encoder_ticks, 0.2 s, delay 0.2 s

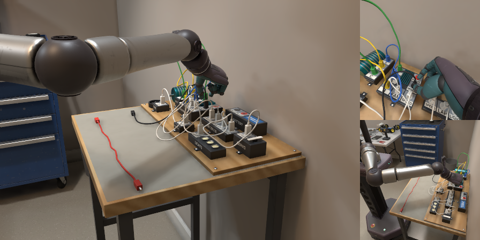R joints 45 93 90 77 88 -41 -145, 727 48 909, 4 45 -89, 100 6 8, 8, tips 15 30 124, 15 63 125, 6 44 74, -10 40 65, -22 40 57. Torso joints 688. Base. Camera 265 -842 1190, 36 87 -34, 92 -39 -2
2562,3104,3068,2919,3051,1585,403,8,15,30,124,15,63,125,6,44,74,-10,40,65,-22,40,57,688,0,0,2048

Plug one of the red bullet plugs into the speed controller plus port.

2663,2996,3075,3055,3030,1514,466,8,15,30,124,16,63,125,6,43,74,-10,40,66,-22,39,60,688,0,0,2048
